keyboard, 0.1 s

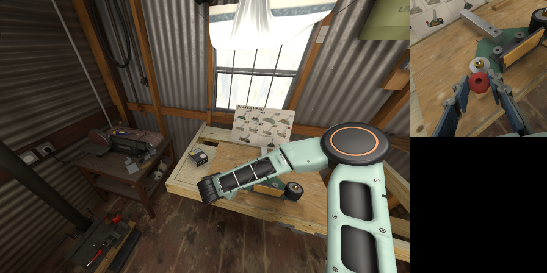R 157 566 417, 51 63 59, 75 0 -66, 36. Base. Camera 689, 0 58 81, 100 0 0

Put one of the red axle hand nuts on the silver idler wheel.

> d7 r11 w7 q4 x10
